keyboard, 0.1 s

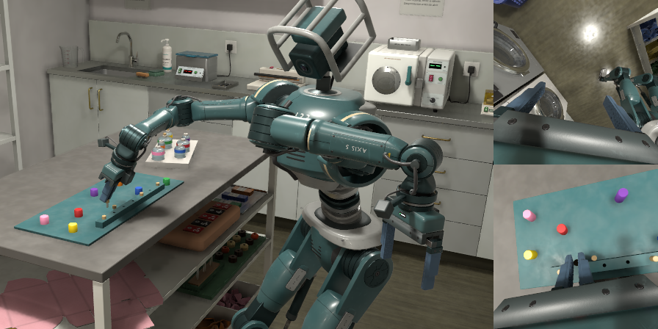R -381 631 1546, -42 89 15, 32 0 95, 10. L 312 503 943, 0 100 0, -39 0 92, 110. Base. Camera 706, 1 32 95, 100 -4 0

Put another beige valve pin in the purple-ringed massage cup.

R> r4 w1 x10
